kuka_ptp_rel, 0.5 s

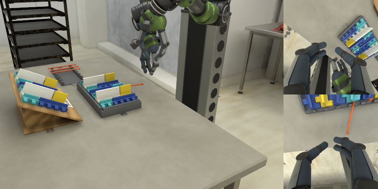R joints -43 3 93 24 -64 141, 390 127 120, 0 0 -100, -21 -98 0, 14, tips 0 -16 144, 12 16 146, -12 15 146. L joints 13 2 113 39 -100 118, 483 241 231, 0 0 -100, 48 -88 0, 22, tips 0 20 145, 12 -19 147, -12 -19 147. Torso joints 826. Base. Camera 1066 879 482, -58 -69 -42, -77 64 1

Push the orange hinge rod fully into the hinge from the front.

R: PTP_REL {A1 8.70, A2 -3.87, A3 -1.97, A4 3.22, A5 3.91, A6 -6.13}
R: GRIP(8.4)
R: SET_thumb({thumb_x 0.0, thumb_y 0.7, thumb_z 1.7})
R: SET_index({index_x 0.0, index_y -0.7, index_z 0.9})
R: SET_middle({middle_x 0.0, middle_y -0.1, middle_z 0.9})
L: PTP_REL {A1 0.09, A2 0.05, A3 -0.10, A4 0.05, A5 -0.02, A6 -0.08}
L: GRIP(22.3)
